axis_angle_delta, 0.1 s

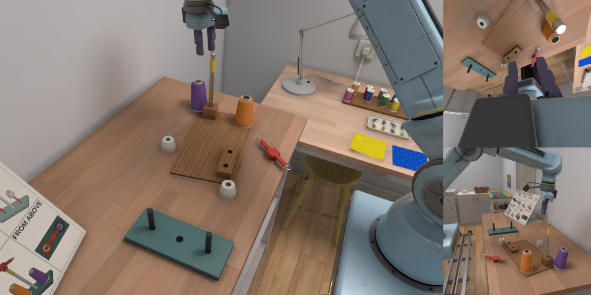R 619 -211 251, -10 3 -99, -31 -95 0, 29. Camera 279 464 587, 28 -70 -65, -91 -41 6

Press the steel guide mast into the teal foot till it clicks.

position: 0.4 -4.2 -0.5; rotation: -0.18 0.62 -0.76 0.9
